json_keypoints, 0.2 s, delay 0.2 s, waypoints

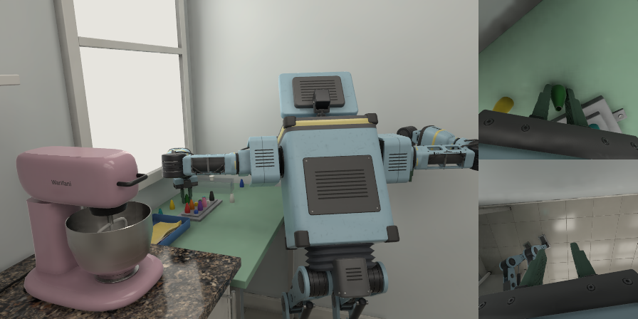R 262 -434 116, 0 0 -100, -25 -97 0, 42. L 397 580 14, 0 -1 -100, 36 -93 1, 24. Base. Camera -1231 402 609, 97 -5 -24, -6 -100 -3
{"right": {"points": [262.3, -433.2, 236.2, 269.4, -403.5, 116.1, 254.0, -463.8, 116.3]}, "left": {"points": [396.4, 581.1, 133.5, 404.4, 559.8, 13.7, 388.7, 600.7, 13.4]}, "base": [0.0, 0.0, 0.000]}

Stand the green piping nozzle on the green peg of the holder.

{"right": {"points": [262.3, -432.6, 236.1, 269.3, -403.0, 115.9, 254.0, -463.4, 116.3]}, "left": {"points": [397.1, 580.8, 165.8, 404.4, 561.8, 45.8, 390.1, 599.0, 45.7]}, "base": [-0.6, 0.3, 0.000]}
